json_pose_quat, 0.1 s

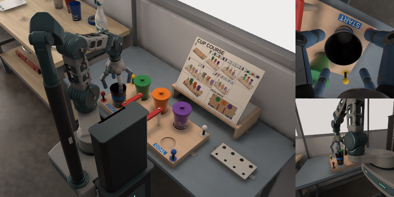R 274 -308 150, 0 0 -100, 93 -37 0, 108, tips 0 -64 158, 63 0 157, 0 63 157, -63 0 157. Base. Camera -794 437 1226, 55 -49 -68, -67 -74 0
{"arm": {"position": [0.274, -0.308, 0.150], "rotation": [0.002, -0.826, -0.563, -0.001], "gripper": 0.108, "thumb": [0.000, -0.064, 0.158], "index": [0.063, 0.000, 0.157], "middle": [0.000, 0.063, 0.157], "ring": [-0.063, 0.000, 0.157]}, "base": [0.000, 0.000, 0.000]}

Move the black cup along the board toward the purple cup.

{"arm": {"position": [0.272, -0.310, 0.150], "rotation": [0.001, -0.827, -0.562, -0.001], "thumb": [0.000, -0.064, 0.157], "index": [0.064, 0.000, 0.157], "middle": [0.000, 0.064, 0.157]}}
